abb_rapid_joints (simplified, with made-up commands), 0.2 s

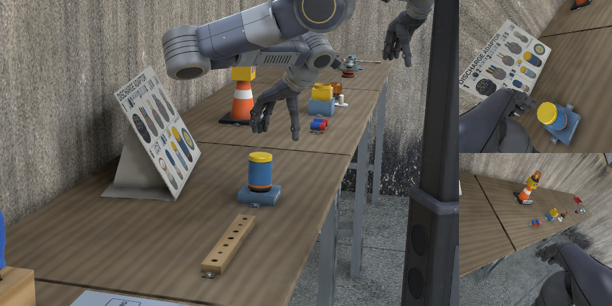R joints 43 66 -65 112 43 -98 49, 494 -163 1191, 0 0 -100, 100 0 0, 96, tips 15 -12 123, 21 106 124, 4 106 125, -13 107 122, -28 104 102. L joints 56 67 -116 129 21 -99 108, 368 197 1047, 0 0 -100, -87 -49 -1, 88, tips 15 5 125, 21 -98 126, 4 -99 125, -13 -99 122, -27 -95 107. Torso joints 750. Base. Camera -1305 765 1494, 93 -25 -27, -25 -97 1
T_ROB_R: MoveAbsJ [43.2,66.4,-65.5,112.3,43.2,-98.0,49.0], v10, fine, tool0;
T_ROB_R: g_MoveTo 96.0;
T_ROB_R: Set_thumb [14.9,-12.0,123.1];
T_ROB_R: Set_index [21.1,105.6,124.2];
T_ROB_R: Set_middle [3.9,106.3,125.3];
T_ROB_R: Set_ring [-12.6,106.7,121.6];
T_ROB_R: Set_little [-28.2,104.3,102.2];
T_ROB_L: MoveAbsJ [56.0,66.9,-115.7,129.4,20.7,-98.8,107.6], v10, fine, tool0;
T_ROB_L: g_MoveTo 87.9;
T_ROB_L: Set_thumb [14.6,4.6,124.5];
T_ROB_L: Set_index [21.3,-98.1,125.5];
T_ROB_L: Set_middle [3.5,-98.5,125.2];
T_ROB_L: Set_ring [-12.8,-98.6,122.1];
T_ROB_L: Set_little [-26.9,-95.4,106.7];
Set_torso [750.3];
Set_base [0.0,0.0,0.0];

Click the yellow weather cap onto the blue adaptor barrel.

T_ROB_R: MoveAbsJ [43.2,66.4,-65.6,112.2,43.1,-97.9,49.0], v10, fine, tool0;
T_ROB_L: MoveAbsJ [52.4,64.7,-114.6,134.2,20.9,-107.2,110.6], v200, fine, tool0;
T_ROB_L: g_MoveTo 87.6;
T_ROB_L: Set_thumb [14.7,4.6,124.5];
T_ROB_L: Set_index [21.2,-97.6,125.4];
T_ROB_L: Set_middle [3.6,-98.7,125.2];
T_ROB_L: Set_ring [-12.7,-98.1,121.9];
T_ROB_L: Set_little [-27.7,-99.1,104.8];
Set_base [0.0,-0.2,0.0];
